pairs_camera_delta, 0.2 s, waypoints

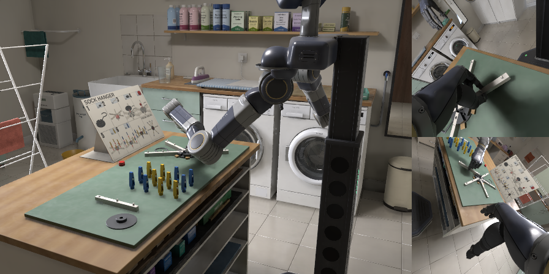R 315 -137 1884, 0 96 30, -94 10 -32, 96, tips 15 -12 123, 21 106 124, 4 106 125, -13 107 122, -28 104 102. L -24 71 1633, 2 95 31, -79 20 -58, 3, tips 16 -33 124, 16 -58 125, 7 -45 62, -10 -43 56, -22 -42 51. Base. Camera 603, -1 -95 -30

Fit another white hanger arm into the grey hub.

R: position x=+0 y=+0 z=+0 rotation rx=+0.4 ry=+0.8 rz=+0.3 | L: position x=-1 y=+9 z=+4 rotation rx=+0.3 ry=+0.9 rz=+0.5 grip=-3 thumb thumb_x=+1 thumb_y=-7 thumb_z=-2 index index_x=+1 index_y=+8 index_z=-3 middle middle_x=+0 middle_y=+0 middle_z=+1 ring ring_x=+0 ring_y=+0 ring_z=+0 little little_x=+1 little_y=+2 little_z=+2 | base forward=+0 left=-1 turn_left=+0.0
